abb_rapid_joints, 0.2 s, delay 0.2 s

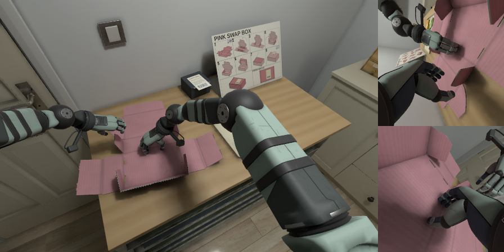R joints 102 -4 14 60 -28 -31 -68, 565 11 15, 5 1 -100, 2 100 1, 45, tips 12 11 104, 18 68 105, 4 68 105, -11 69 102. L joints 115 11 2 71 -36 -23 -86, 628 146 93, 40 1 -92, -1 100 1, 45, tips 13 -11 105, 18 -68 106, 3 -68 105, -10 -68 102. Torso joints 765. Base. Head -14 49. Camera 126 -20 636, 64 -16 -75, -25 -97 0
T_ROB_R: MoveAbsJ [101.9,-3.5,14.5,60.2,-27.6,-31.3,-67.6], vmax, fine, tool0;
T_ROB_R: g_MoveTo 44.6;
T_ROB_R: Set_thumb [12.1,10.7,104.4];
T_ROB_R: Set_index [17.5,68.2,105.3];
T_ROB_R: Set_middle [3.6,67.7,104.9];
T_ROB_R: Set_ring [-10.5,68.7,101.9];
T_ROB_L: MoveAbsJ [115.3,11.3,2.4,70.8,-36.3,-23.4,-86.5], vmax, fine, tool0;
T_ROB_L: g_MoveTo 44.7;
T_ROB_L: Set_thumb [12.7,-10.7,104.5];
T_ROB_L: Set_index [17.7,-67.7,105.8];
T_ROB_L: Set_middle [3.3,-68.1,105.2];
T_ROB_L: Set_ring [-10.3,-68.5,102.3];
Set_torso [764.9];
Set_base [0.0,0.0,0.0];
Set_head [-14.3,48.7];

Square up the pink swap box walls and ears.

T_ROB_R: MoveAbsJ [104.1,-4.5,13.1,64.3,-27.0,-27.0,-69.0], vmax, fine, tool0;
T_ROB_R: g_MoveTo 53.9;
T_ROB_R: Set_thumb [9.3,7.9,105.4];
T_ROB_R: Set_index [17.9,79.2,105.5];
T_ROB_R: Set_middle [3.6,77.0,105.9];
T_ROB_R: Set_ring [-10.6,76.8,101.9];
T_ROB_L: MoveAbsJ [113.4,11.4,2.5,69.7,-36.4,-22.8,-86.9], vmax, fine, tool0;
T_ROB_L: g_MoveTo 34.2;
T_ROB_L: Set_thumb [12.7,-15.7,104.5];
T_ROB_L: Set_index [17.7,-61.7,104.8];
T_ROB_L: Set_middle [3.3,-63.1,105.2];
T_ROB_L: Set_ring [-10.3,-63.5,102.3];
Set_head [-14.2,48.7];
